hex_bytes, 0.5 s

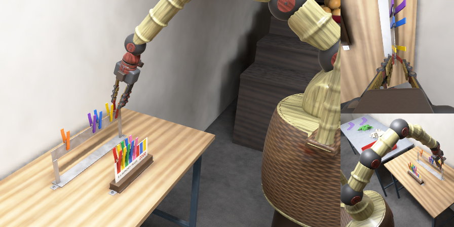R -205 618 1290, -30 94 17, -82 -35 46, 30. Camera 819, 1 46 89, 100 -3 0

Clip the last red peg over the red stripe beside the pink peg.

801805806800800800FFE
